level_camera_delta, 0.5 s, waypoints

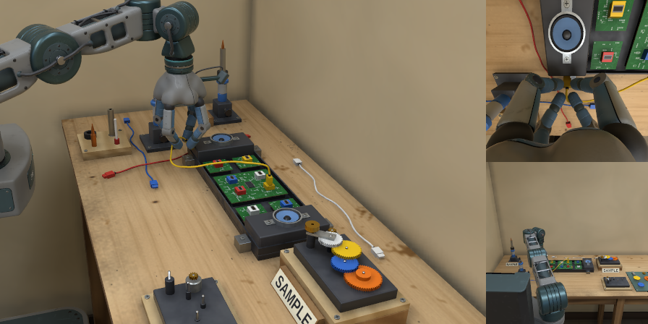R -122 516 1141, 1 100 1, -41 1 -91, 17, tips 0 -21 157, 22 0 157, 0 16 156, -17 0 155. Base. Camera 1359, 1 45 90, 100 -3 0

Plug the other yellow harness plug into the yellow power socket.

R502500501503500490498t500502500i496500498m500500500r500500500
